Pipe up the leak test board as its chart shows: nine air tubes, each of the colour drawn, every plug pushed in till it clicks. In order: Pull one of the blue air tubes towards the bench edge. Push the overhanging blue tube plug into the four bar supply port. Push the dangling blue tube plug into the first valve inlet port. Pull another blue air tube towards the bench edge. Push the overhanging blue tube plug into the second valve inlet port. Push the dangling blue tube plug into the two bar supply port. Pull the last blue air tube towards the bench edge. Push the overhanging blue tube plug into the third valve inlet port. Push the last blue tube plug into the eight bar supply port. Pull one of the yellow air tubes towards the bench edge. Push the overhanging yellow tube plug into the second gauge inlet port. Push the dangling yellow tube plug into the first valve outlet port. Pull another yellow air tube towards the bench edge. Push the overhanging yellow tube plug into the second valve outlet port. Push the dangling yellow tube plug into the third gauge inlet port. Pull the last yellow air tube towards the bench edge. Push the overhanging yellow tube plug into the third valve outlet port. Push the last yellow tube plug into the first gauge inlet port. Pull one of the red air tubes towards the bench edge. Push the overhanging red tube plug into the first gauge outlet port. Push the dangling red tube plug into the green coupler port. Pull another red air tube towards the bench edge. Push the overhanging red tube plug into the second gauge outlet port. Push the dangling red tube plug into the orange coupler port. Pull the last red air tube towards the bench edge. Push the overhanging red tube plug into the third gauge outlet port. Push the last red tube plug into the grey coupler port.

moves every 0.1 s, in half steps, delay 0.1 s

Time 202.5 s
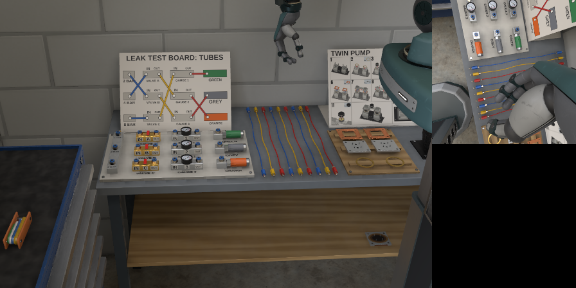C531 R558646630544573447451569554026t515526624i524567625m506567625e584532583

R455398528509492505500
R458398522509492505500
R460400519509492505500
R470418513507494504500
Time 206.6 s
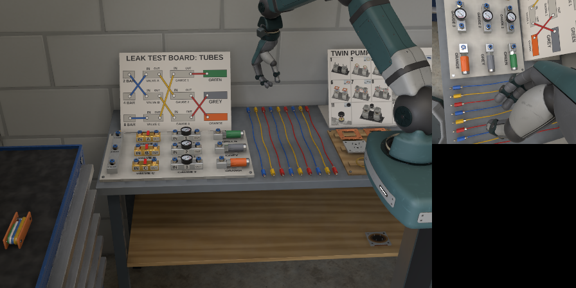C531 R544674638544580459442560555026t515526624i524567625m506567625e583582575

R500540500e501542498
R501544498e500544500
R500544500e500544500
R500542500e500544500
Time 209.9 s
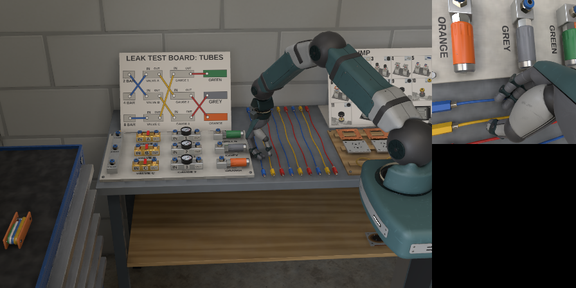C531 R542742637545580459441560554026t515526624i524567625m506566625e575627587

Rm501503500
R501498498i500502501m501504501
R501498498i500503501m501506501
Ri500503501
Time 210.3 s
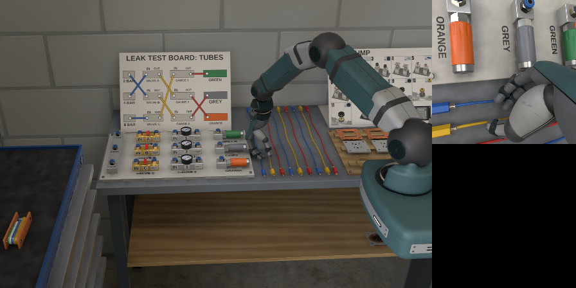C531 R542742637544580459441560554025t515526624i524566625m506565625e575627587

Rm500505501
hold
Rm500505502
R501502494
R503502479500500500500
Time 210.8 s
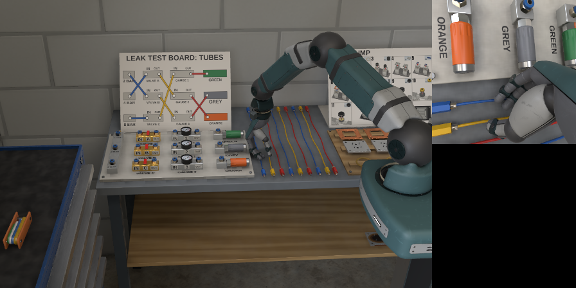C531 R542742637544580459441560554026t515526624i524567625m506566625e575628587

R503504461m500505501
R503504445
R502504435
R504504431
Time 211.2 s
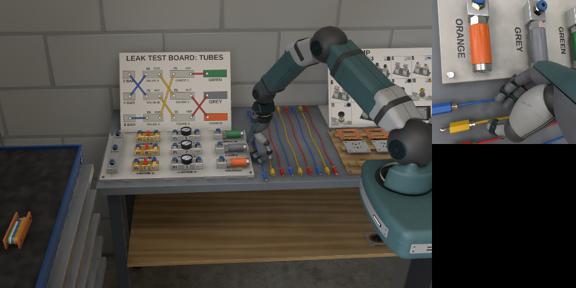C531 R542742630544580460441559554027t515526624i523568626m506568625e574623584

R505504429i501500500
R505504429m501503501
R505504434m501502501
R504504443i501499500
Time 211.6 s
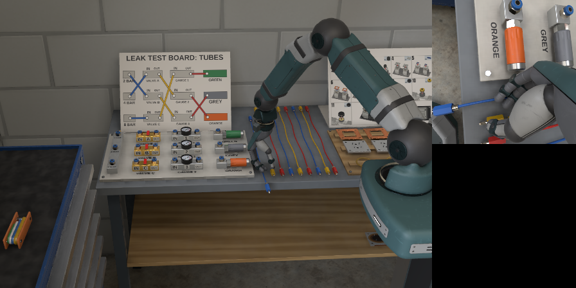C531 R543742615544581460441559554027t515526624i524568625m507569626e573614578

R503498458
R502480476m500501500
R500464488500498500500
R498454492505492503500i499500500m500498499
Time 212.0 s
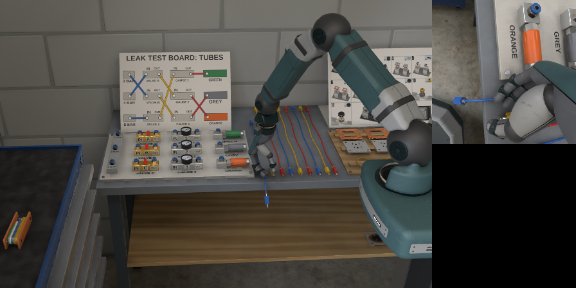C531 R543738609544580460440559554027t515526624i525567625m507570626e574610574

R495458488510486508500
R492474482515480510500
R489492478518476512500
R488502477520472513500
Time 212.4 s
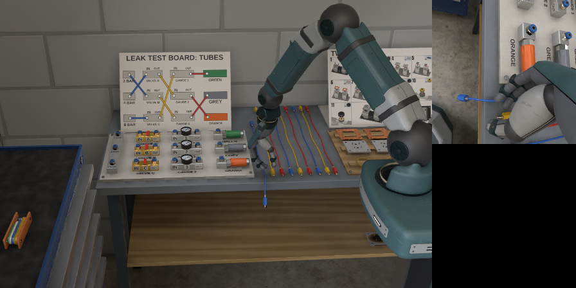C531 R542733607543586471432552552027t515526624i524567625m507568625e576604569

R488504477520472513500m499499500
R488506475520474513500
R488506475523474513500
R490506476523474513500
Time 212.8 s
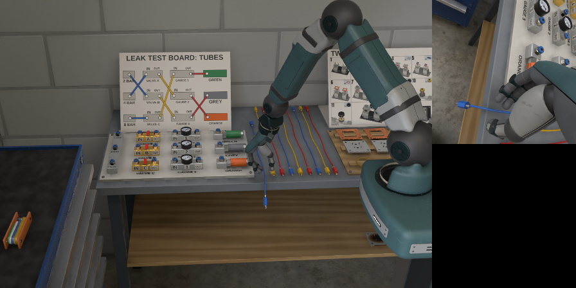C531 R539734603538592493418537544026t515526624i524567625m506567625e576599565

R490506476523474513500
R491506475521474512500
R490506476520476509500
R492504482517482507500
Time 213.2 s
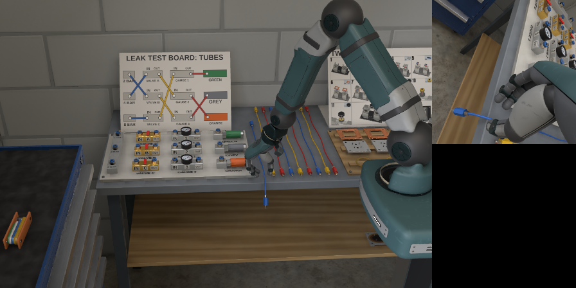C531 R537735599530594514408524532026t515526624i524567625m506567625e575598561

R495504488511488506500
hold
R499500497502498501500
R498500499
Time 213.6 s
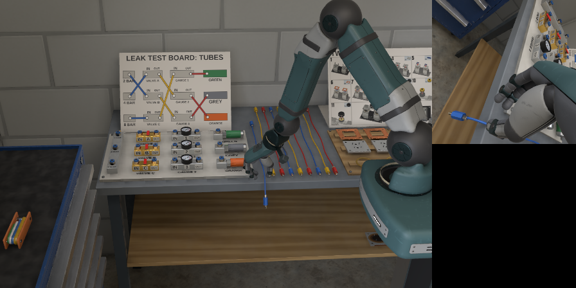C531 R536736598526594522406519527026t515526624i524567625m506567625e574597560

hold
hold
R502522492499498497500
R503544486499496497500
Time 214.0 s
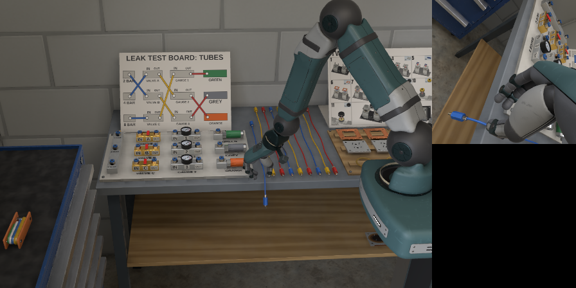C531 R536736597525594523406519527026t515526624i524567625m506567625e574597560

R505568482498494495500
R509580484498494495500
R513576493
R514564503500502500500
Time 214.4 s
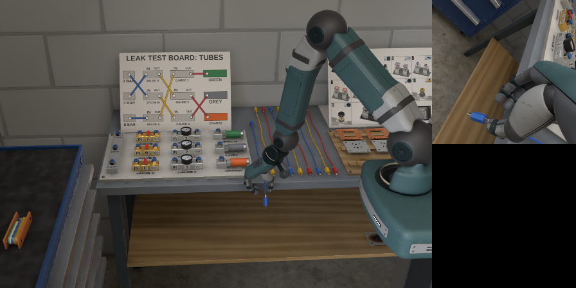C531 R537750594528593522405523523026t515526624i524567625m506567625e567606565

R514548508500504500500
R511536509500504500500
R506520506
hold
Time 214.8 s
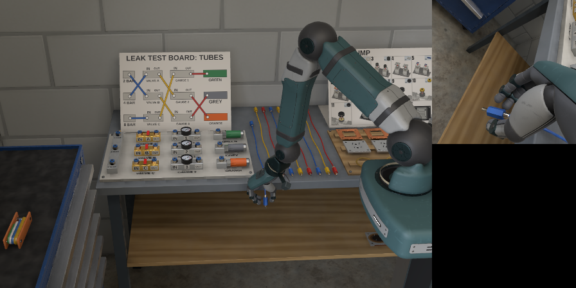C531 R540759596529593522406523525026t515526624i524567625m506567625e564615570

hold
hold
R501498498503502504500
R501498498505504507500
R503496499504504509500
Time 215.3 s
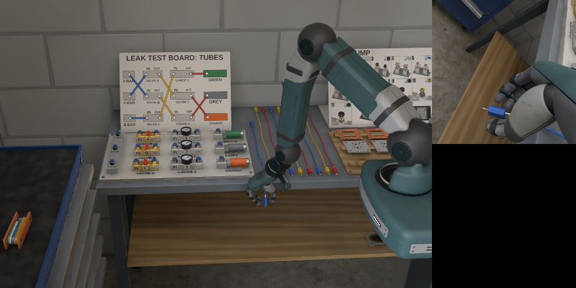C531 R540760596528593522406522525026t515526624i524567625m506567625e563616571

R504498497505504507500
R501498498
R500500500501502503500
R500500500
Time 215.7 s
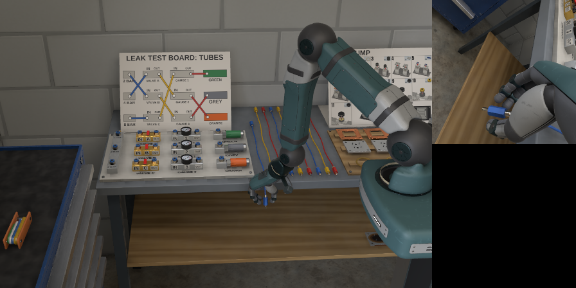C531 R540759596524594524406516528026t515526624i524567625m506567625e563616571

Rt500504500i500495500m500495500
hold
Ri500494500m500495500
Rt500504500i500494500m500495500
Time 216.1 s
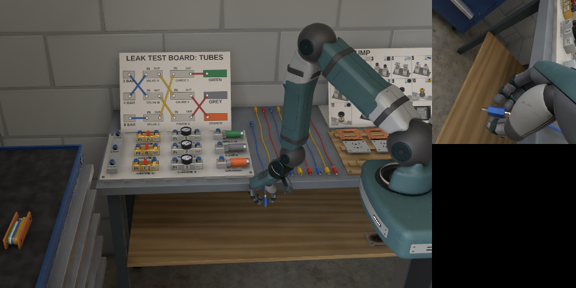C531 R540759596523594524406516529020t515529624i524564626m506564625e563616571

Ri500494500m500495500
Rt500503500i500494500m500495500
Rt500503500i500494500m500495500
Rt500501501i500494500m500495500
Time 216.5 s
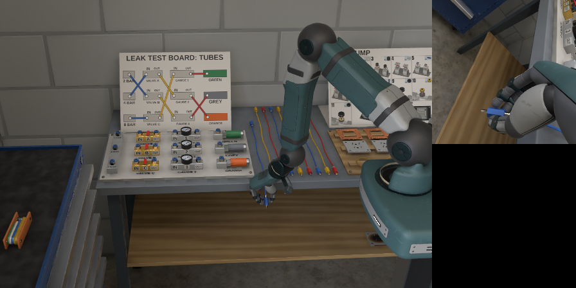C531 R540759596523594524406516529011t515532624i524557626m506558625e563616571

Rt500502499i499498499m500499499
Rt500508498i499498498m500498498
Rt501514496i499497498m500496497
Rt501513496i499496498m500495497
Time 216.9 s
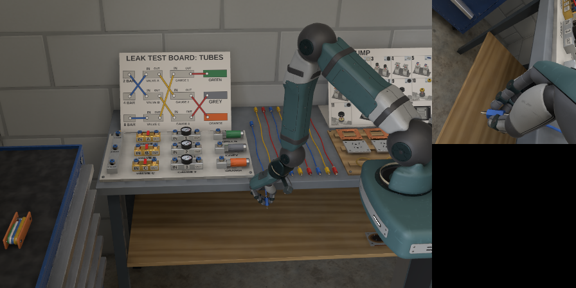C531 R540759596523594524406516529008t515532624i524554625m506557625e563616571

Rt501512496i499494498m500493497
Rm500492497
hold
hold
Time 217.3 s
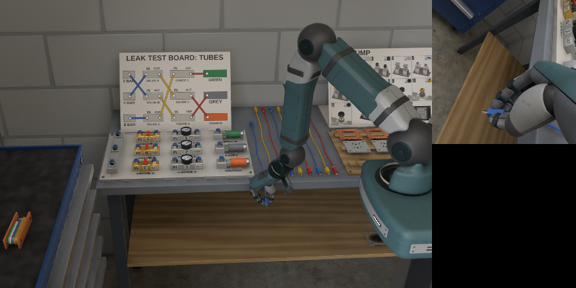C531 R540759596523594524406516529006t516535624i524554625m507557625e563616571

R502484488500498500500
R502466476500494500500
R501442469500492500500
R500424470499494497500
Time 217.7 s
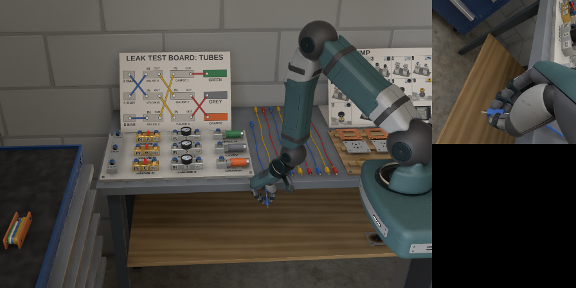C531 R540756593523594525405516527006t516534624i524553625m507556625e564613569

R501408478497494496500
R502398485497494496500
R501392489497496494500
R500392491497496494500
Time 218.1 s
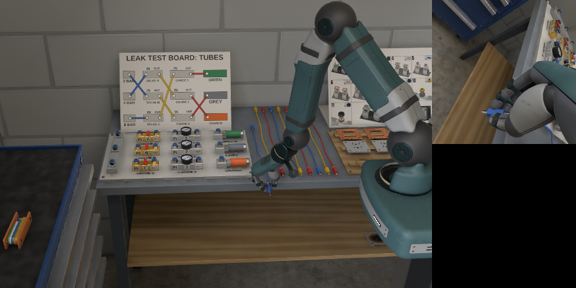C531 R541738588523594525404518523005t516534624i524553625m507556625e573597558

R499392493497496494500
R499392493497496494500
R498390492495498493500
R497390494495498493500
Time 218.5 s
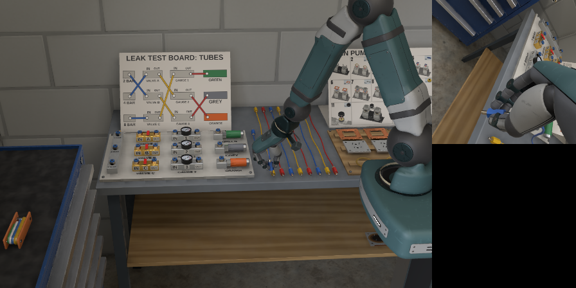C531 R541716586526593524404522519005t516534624i524553625m507556625e588583544

R495390493493496492500
R495392493493496492500
R493392492493498492500
R495392493493498492500
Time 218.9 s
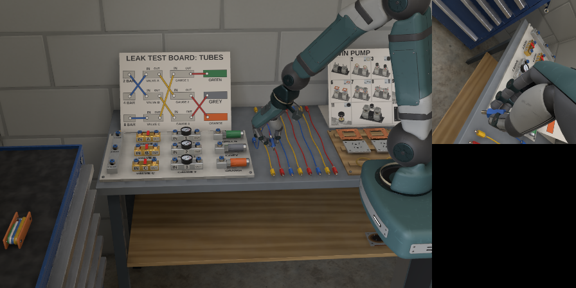C531 R540691584531593521405528516005t516534624i524553625m507556625e605576529

R495390493493498492500t501513496i499496499
R493390492493498492500
R493390492493496492500
R493392492495496493500
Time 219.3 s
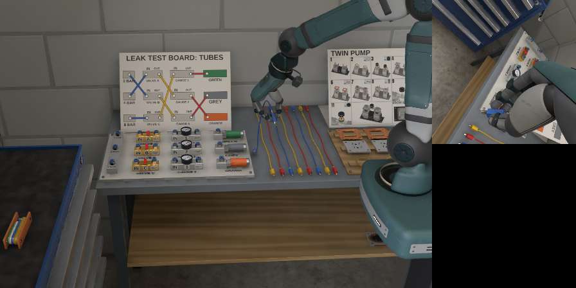C531 R539669582535592517407534513005t516534624i524554625m507556626e613575523

R492398489495496493500
R489412483495496493500
R482456470497490496500t500512496m499492496
R474504456500486500500
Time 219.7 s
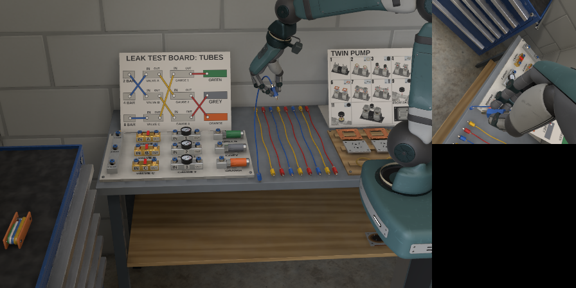C531 R538650579539591516408538508005t516535624i524554626m507556626e615575521

R474540451503484504500
R475552454502486505500
R479550459502488505500
R482540467502490505500
